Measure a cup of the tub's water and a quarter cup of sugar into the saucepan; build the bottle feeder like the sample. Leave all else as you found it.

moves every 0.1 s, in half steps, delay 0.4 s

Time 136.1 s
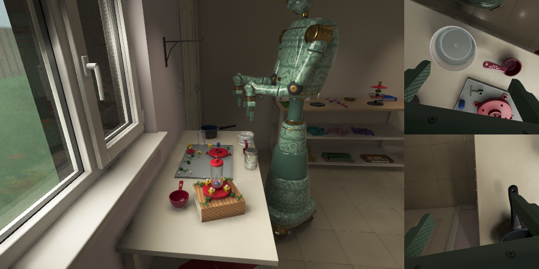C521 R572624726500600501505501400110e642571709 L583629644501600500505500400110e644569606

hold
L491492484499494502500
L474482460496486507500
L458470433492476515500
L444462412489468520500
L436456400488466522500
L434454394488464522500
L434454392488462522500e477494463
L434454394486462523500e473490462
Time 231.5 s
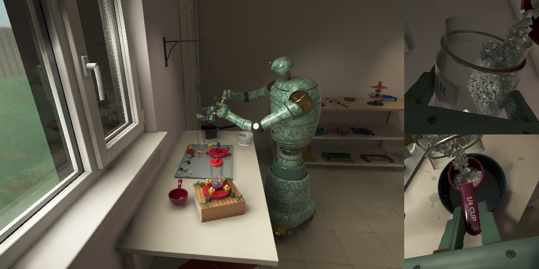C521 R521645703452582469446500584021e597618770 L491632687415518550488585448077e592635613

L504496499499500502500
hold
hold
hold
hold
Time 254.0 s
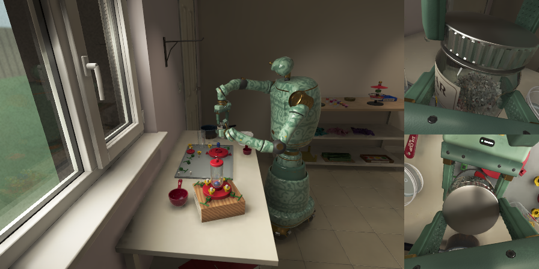C521 R532631630501600500425501434073e572574689 L532648635476521595597501524077e614652567

B503535537
B504545547
L505498496 B504551554
B503553556
B503551554
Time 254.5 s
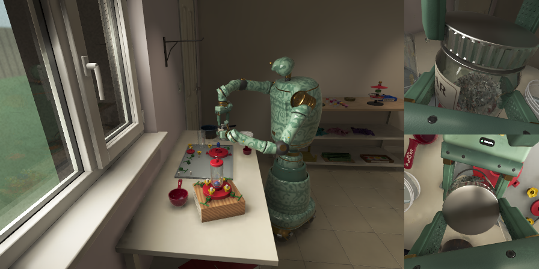C521 R533631618501600499428500431073e571574682 L533648623472522593596501529077e617652561

B503545547
B503536538
B502524525
B501511512
hold
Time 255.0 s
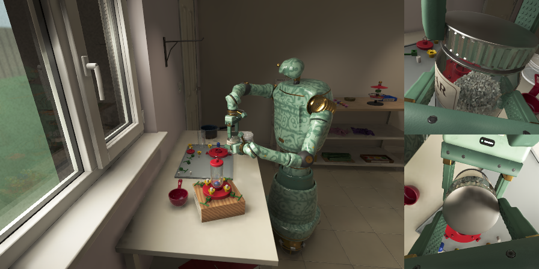C521 R545631564501600500443501418073e569574636 L544648569454521586588501547077e638652527

hold
hold
R503500497500492500500
hold
R503498503500492500500 L503498503500508500500
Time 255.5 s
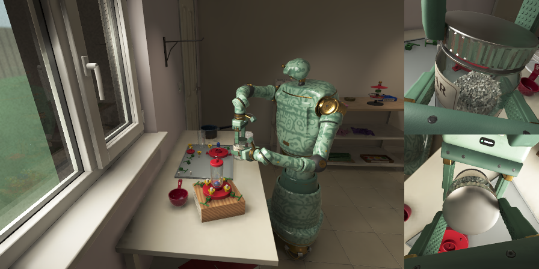C521 R552631548501600500448501414073e571574617 L550648553448521583585501553077e648652514

R501498504 L503498503500510500500
hold
hold
R502498501500498500500 L502498501500500500532
hold
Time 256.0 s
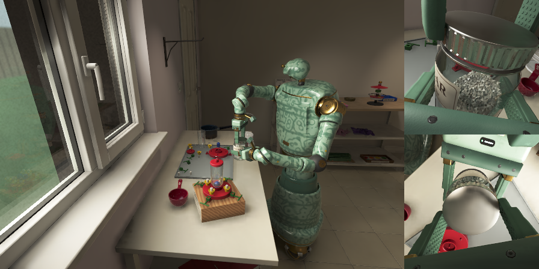C521 R551631548501600500448500414073e571574618 L549648553449522583585501553077e648652514

hold
hold
R500498500500500500500 L501500498
L513494480
R501496502 L528488459
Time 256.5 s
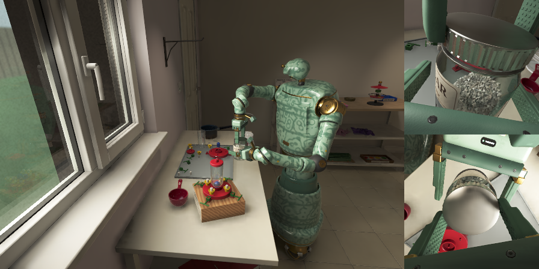C521 R551631548501600500449501414073e571574618 L549648553448522583585501553109e648652514

R499492504 L532486453
R498488509500498500500 L528488459
R498480521500480500500 L518492474
R502476535500458500500
R510486535500440500500
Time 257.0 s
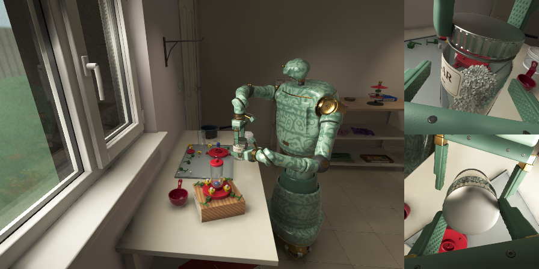C521 R551631548501600500450501414073e571574618 L552647549449522583585501552109e650651511

R520502527500430500500
R528516519500424500500
R531520514500424500500
R533524513500424500500
R532528512500426500500
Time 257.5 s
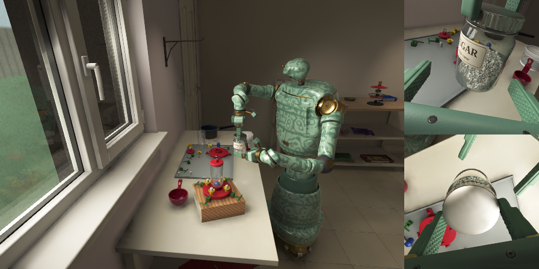C521 R551628554501600500475500403073e567572625 L556645543449522583585501552109e654649507

R532530510499426498500
R532532510499428498500
R536538510500426500500
R538546508500426500500
R531554508499434498500
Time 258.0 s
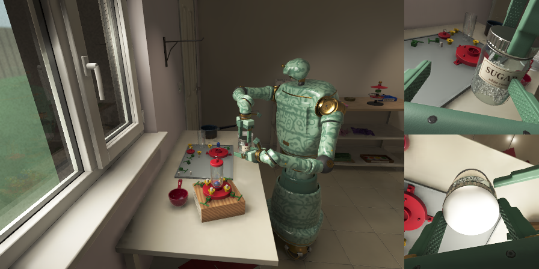C521 R560635558500600500550500414073e562579630 L556645543449522583585501552109e654649507

R529560506499442498500
R518556503500462500500
R509542502500484500500
R504524501
hold
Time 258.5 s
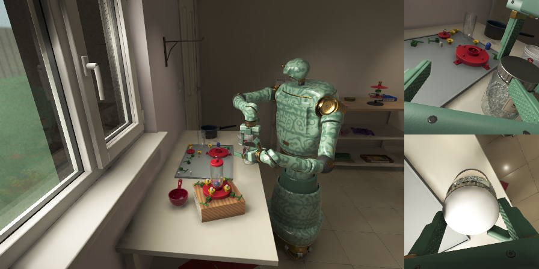C521 R568648560501600500593500462073e561592632 L556645543449522583585501552109e654649507

hold
hold
R500498500
R500498500500500500500
hold
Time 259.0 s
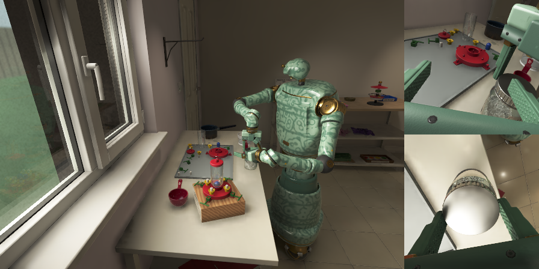C521 R570655560500600500597500474073e561599632 L556645543449522583585501552109e654649507

hold
R501500502500500500520
hold
hold
hold
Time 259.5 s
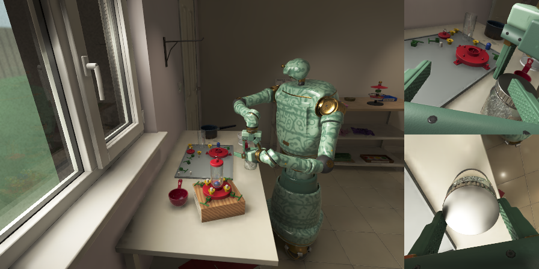C521 R570655560500600501597500474073e561599632 L556645543449522583585501552109e654649507

R502498499
R502476499
R501444502 L502498499
R497412505499504502500 L507498496496502499500
R495390510499510502500 L512498490491504498500
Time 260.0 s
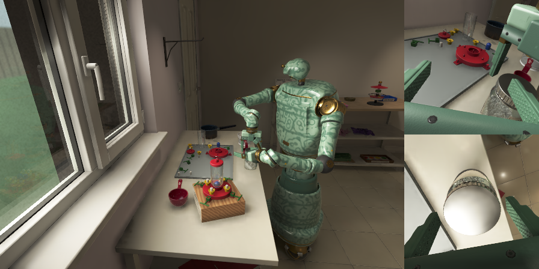C521 R570655560500600501597500475093e561599632 L556645543449522583585501552109e654649507

R488380522499522504500 L523494477480506495500
R476380538498534507500 L536492459467510493500
R463394554495550510500 L551488438453516488500
R455410567491564513518e496424574 L565484423442522485500
R449430575492572515500 L572482411435524483500e513408428
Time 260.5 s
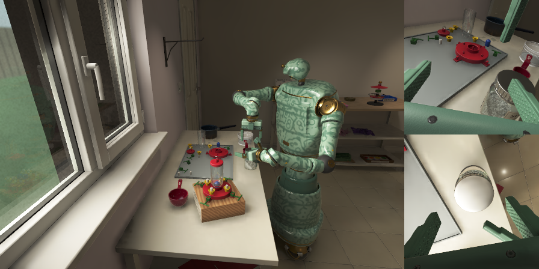C521 R569638561499600500596501471093e560587633 L557645542450525583586502551109e654648505

R447446577492572517500 L575482406432524482500e512410438
R445460578492574515500 L574480404430524482500e514412448
R446466580492574515500 L574476402430524482500e517414458
R448474581492572515500 L574476402430524482500e520420467
R450478579492572517500 L571474401430524482500e525420472
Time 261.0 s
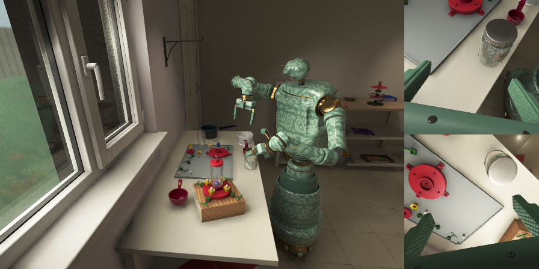C521 R558611578486599497565507425110e559564650 L573642522470569566594512531109e658630488

R450482579494572516500 L571472401432524482500e532416474
R449486577494570514500 L571470401435522483500e540422480
R464492556495550510500 L551476429453516488500e530448489
R486496525497520505500 L521488471477508494500
R499500502501504502500
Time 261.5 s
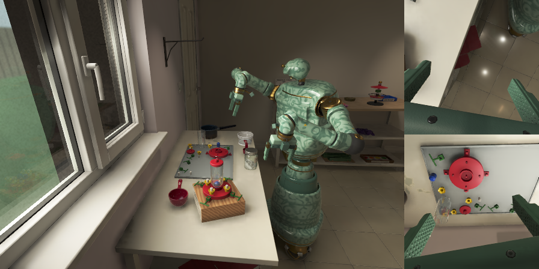C521 R544603599471596503502504400110e563553668 L592636495492599515600508502109e663608477

L500500500
hold
R502498501 B501502499
B504507498
B507513496
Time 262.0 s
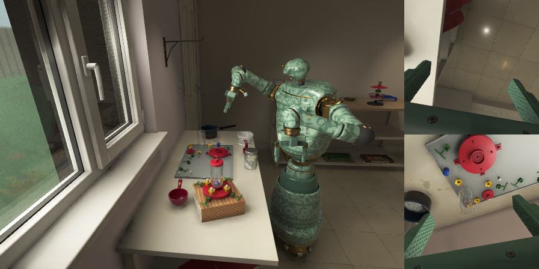C521 R537602609467594509473500404110e566549675 L601632484499599487600500492109e669597474

L499502496 B511519493
B514524491
B517529490
B520533489
B522537487
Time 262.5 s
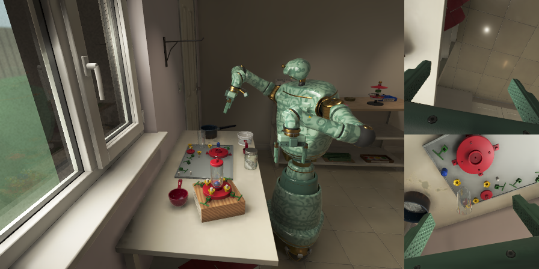C521 R537602606467594510472500404110e566549673 L599632480499599487600500491109e668597471

B524540486
B525543485
B526544484
B526544484
B526543485
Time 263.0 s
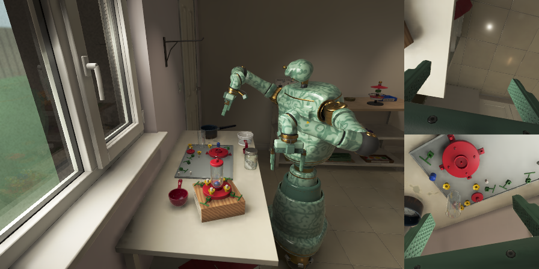C521 R533602591468594511468500405110e565549658 L590632463498599488599500487109e659597453

B525542486
B523540486
B521537487
B519533488
B517528490
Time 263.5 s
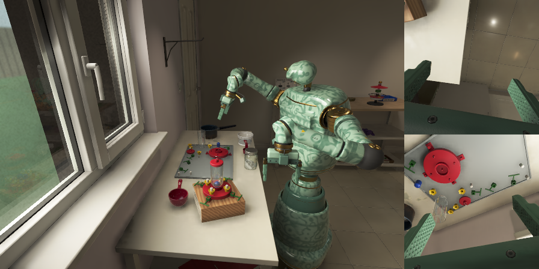C521 R528602574468594513463500407110e563549637 L578632443498599488598500481109e645597427

B514523492
B511518494
B507512496
B503506498
hold
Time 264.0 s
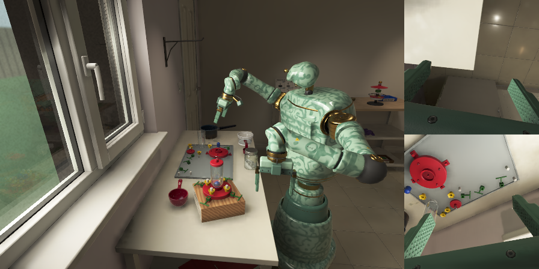C521 R522602558469594514459500409110e561549621 L566632425497599488597500477109e633597407

hold
hold
hold
hold
R500506500 L500506500
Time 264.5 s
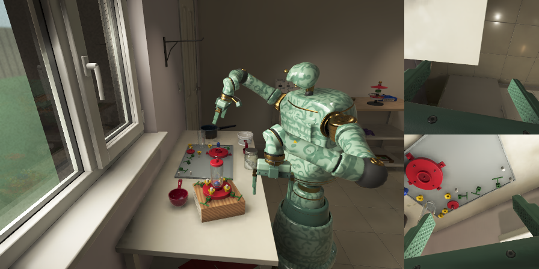C521 R521602555469594515458500409110e560549616 L563632421497599488597500475109e629597401

R500522500e505500496 L500520500e503498495
R498540501e507506494 L500538500e502504491
R498550501e503518495 L500550500e502520491
R498548501499500498500e499522496 L498550501502500499500e500530492
R502542499e499524496 L500542500e498532494
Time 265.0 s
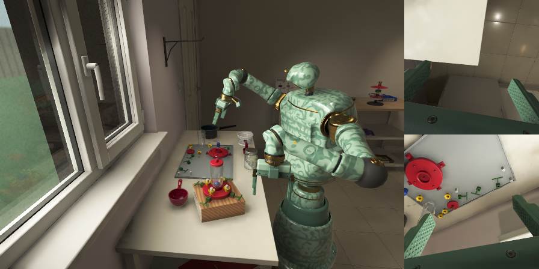C521 R521603555469594515458500409110e560549616 L563633421497599488597500475109e629597401

R502540499500500500500e499524496 L502540499500500500500e498534494
R502538501e499524498 L502538501e498534494
R502532501e502520499 L502532501e498532494
R504520501e508514498 L502520501e498528494
R504506501501500502500e512502497 Le499516496
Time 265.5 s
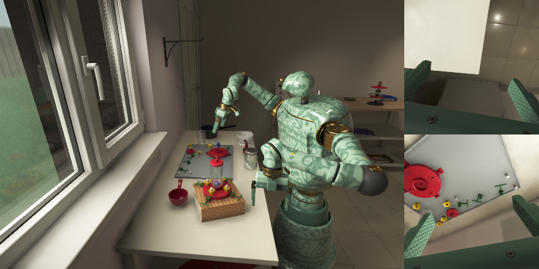C521 R520615555470594515458500409110e560554615 L563645421498599488597500476109e629602399

Re508496498
R502496501
hold
hold
R496512528499500496500e491526534
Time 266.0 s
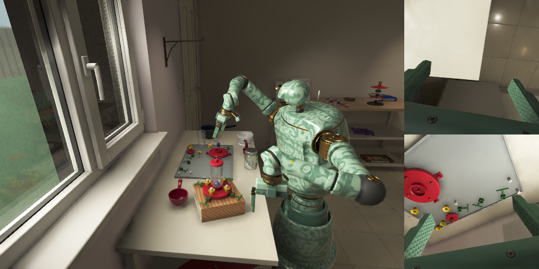C521 R521622555469594515458500409110e562558614 L563652421498599488597500475109e629610397

R492522560496500493500e490548565
R490534590495500489500e501556589
R493540608495500489500 L502498501499500502500
R499544615494498487500e524576607
R502546618494498487460e532588603 L502500499500500500500
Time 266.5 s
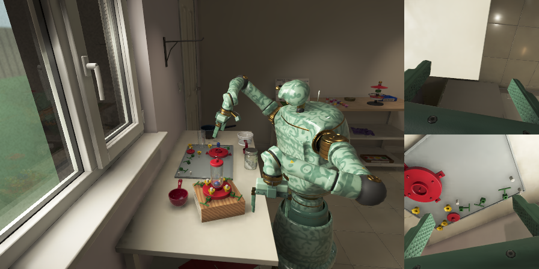C521 R521623559470594514458500409110e561560617 L563652421498599488597499476109e629610397

R501548620494500487460
R503550620496500487460
R504552617496500487468
R506554617496500487500
R506558617494500487500
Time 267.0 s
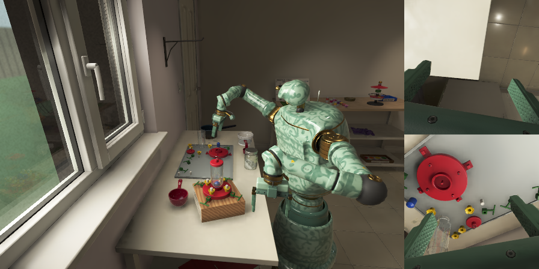C521 R519635588481598508459499409088e566579643 L563652421497599488597500476109e629610397

R508560614494500487500
R510568607497500488500
R513576596497500490500
R511584568498500492500
R509580539
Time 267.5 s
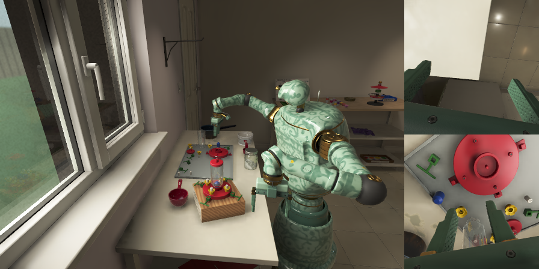C521 R521650620493600502459499409041e581598661 L563652421497599488597500476109e629610397

R505550517
hold
hold
R500498500500500500500
hold
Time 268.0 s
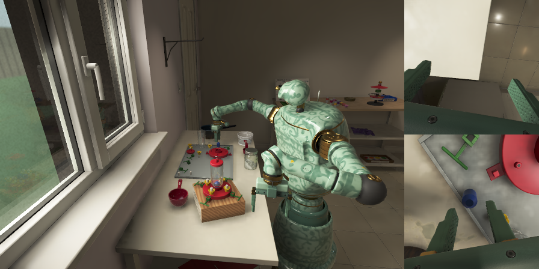C521 R524671638501600500459500409041e590608666 L563652421497599488597500476109e629610397

R502500499
R505512496
R507522494
R505524495
R503520497
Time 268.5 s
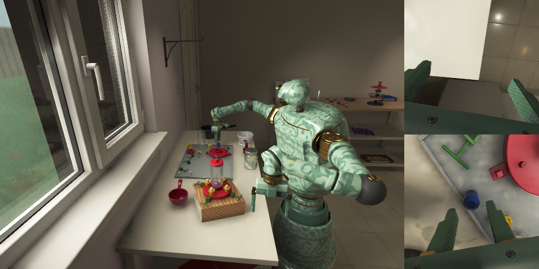C521 R524671639501600500459500409041e590609666 L563652421497599488597500476109e629610397

R502514499
R500506500
hold
hold
R502500499500500500473
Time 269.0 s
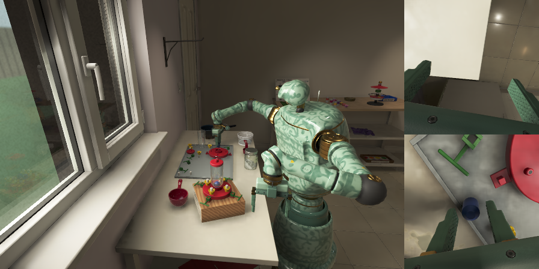C521 R525676638501600500459500409041e590609666 L563652421497599488597500476109e629610397

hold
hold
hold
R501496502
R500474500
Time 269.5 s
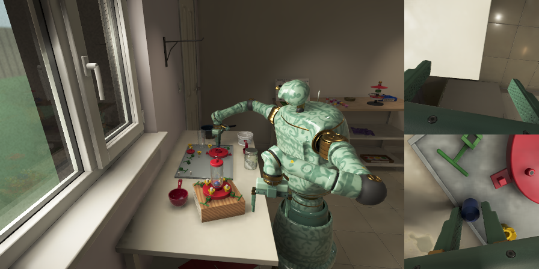C521 R525677637501600500459500409023e590609666 L563652421497599488597500476109e629610397

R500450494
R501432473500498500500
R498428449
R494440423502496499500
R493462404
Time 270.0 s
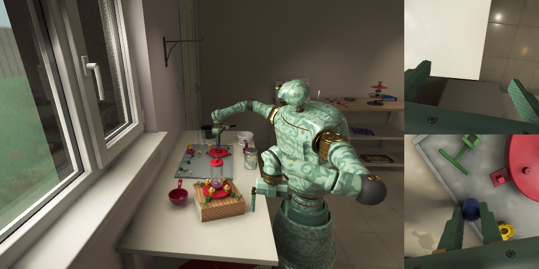C521 R525673637500600500459500409023e590609666 L563652421497599488597500476109e629610397

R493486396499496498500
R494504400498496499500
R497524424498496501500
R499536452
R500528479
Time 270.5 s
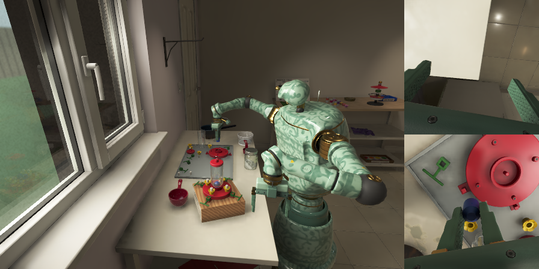C521 R523659619500600501461501408023e583604663 L563652421497599488597500476109e629610397

hold
hold
hold
R504504499
R506508498
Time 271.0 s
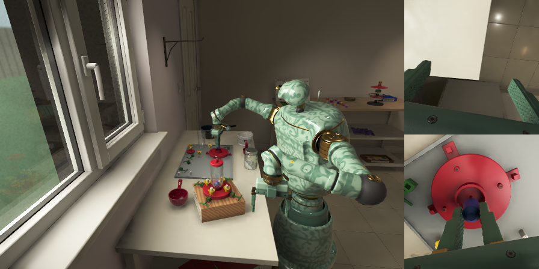C521 R522665604501600500464500407023e572601656 L563652421497599488597500476109e629610397

R504508499
R502508501
R502510501
R502514499
R500520500
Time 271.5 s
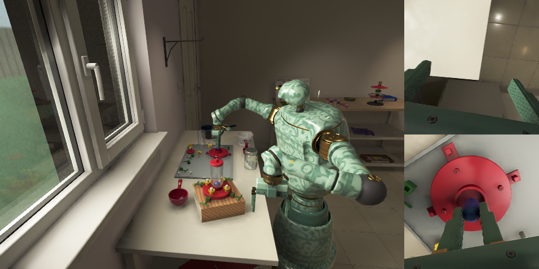C521 R523666604500600500464500407023e572601656 L563652421497599488597500476109e629610397

R500522500
R502514499
R502504499
hold
hold
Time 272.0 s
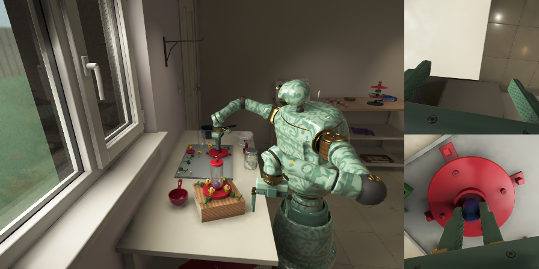C521 R523670604501600500464500407023e572602656 L563652421497599488597500476109e629610397

R501500502500500500513
hold
hold
hold
R494488500
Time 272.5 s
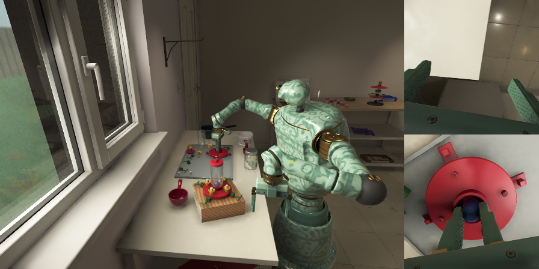C521 R523671604500600500464500407024e571603656 L563652421497599488597500476109e629610397

R481468499501502502500
R454464499501506504509
R420476502504510507500
R396494507505512509500
R386508510505514509500
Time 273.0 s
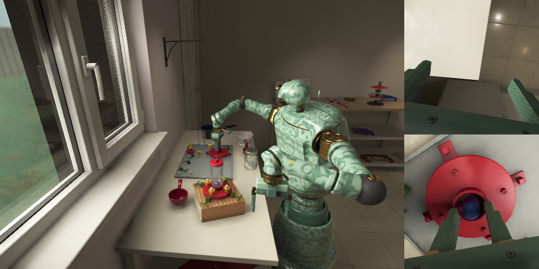C521 R523671604500600500464500407036e571603656 L563652421497599488597500476109e629610397

R395520511503512510500
R416532512503510510500
R446530509502506508500
R476516505
L502498501
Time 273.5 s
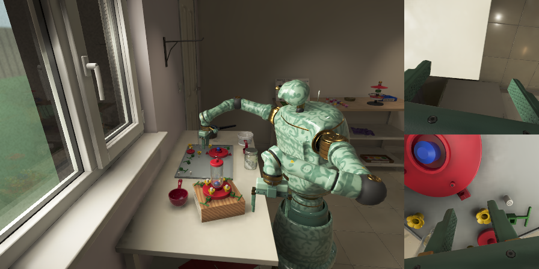C521 R498667606495600504454501411045e561600647 L563652421497599488597500476109e629610397

R501498502501502502500
hold
hold
R506514498
R508528498e500504500
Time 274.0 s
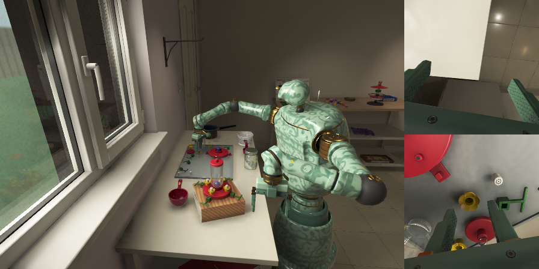C521 R489672607491599505451500413045e555603640 L563652421497599488597500476109e629610397

R506532498
R504524499
R502514501
R501506502
R500500500
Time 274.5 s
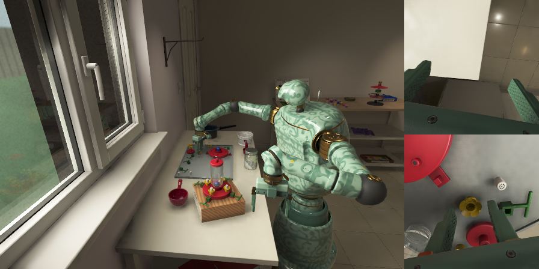C521 R489676607491599505450500413045e555603640 L563652421497599488597500476109e629610397

hold
R502498499500500500477
hold
hold
hold
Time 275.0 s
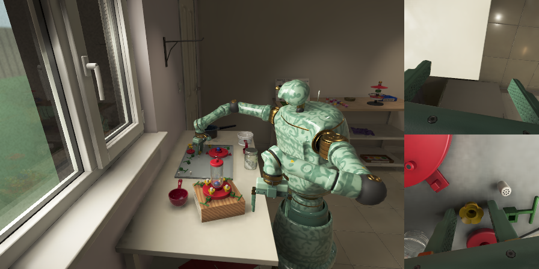C521 R490679607491599505450500413045e554605640 L563652421497599488597500476109e629610397

R500494500
R502474499
R508448500501502502490
R529430500500506500500
R553428497500514500500
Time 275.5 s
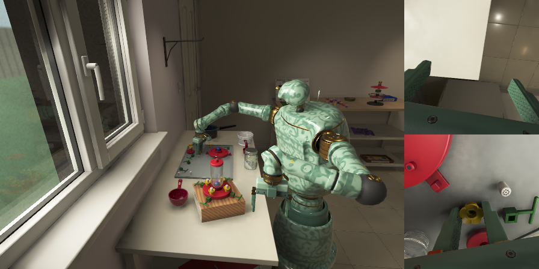C521 R490679607491599505450500413030e554605640 L563652421497599488597500476109e629610397

R580452498499522498500
R595484498501526498500
R575520499501520498500
R544540500499512498500
R519532501499506498500
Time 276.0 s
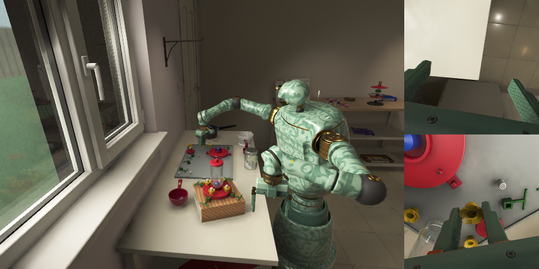C521 R495665607490599506446499416030e559599645 L563652421497599488597500476109e629610397

hold
R502500499
hold
hold
R500506500
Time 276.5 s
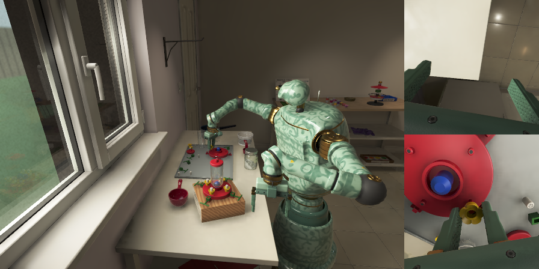C521 R511669606492599507434500425030e566600652 L563652421497599488597500476109e629610397

R501512502
R501514502
R502516501
R502520499
R502522499
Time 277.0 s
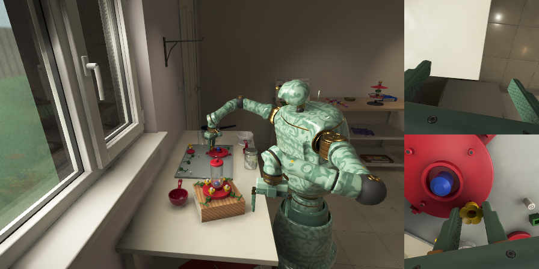C521 R511669606492599507434500425030e566600652 L563652421497599488597500476109e629610397

R500524500
R500530500
hold
R502526501
R502512501e500496500
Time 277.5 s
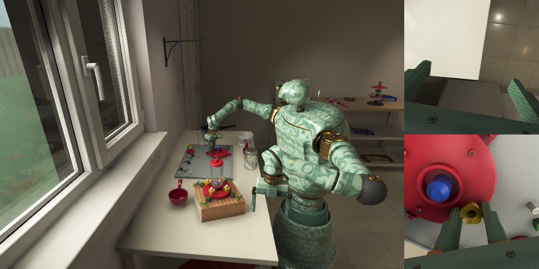C521 R511673606491599508434500425030e566602652 L563652421497599488597500476109e629610397

R502496499
R502492499
hold
hold
hold
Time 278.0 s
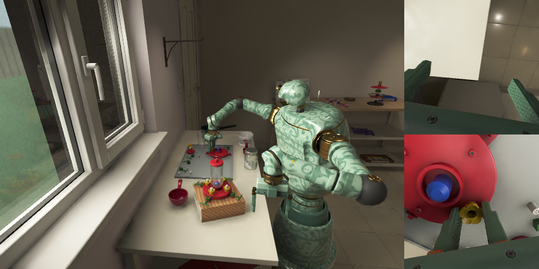C521 R511673606492599507434500425030e565601651 L563652421497599488597500476109e629610397

R500498500
hold
hold
R500500500
R500504500500500500511
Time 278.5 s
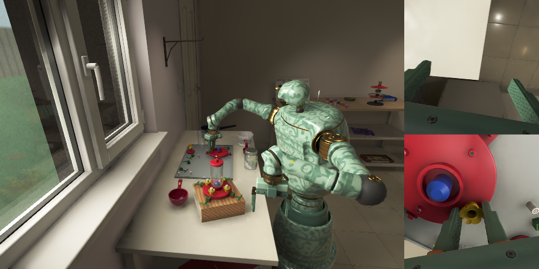C521 R511673606492599507434500425030e566601652 L563652421497599488597500476109e629610397

hold
hold
hold
R499496498
R492478488499502498500
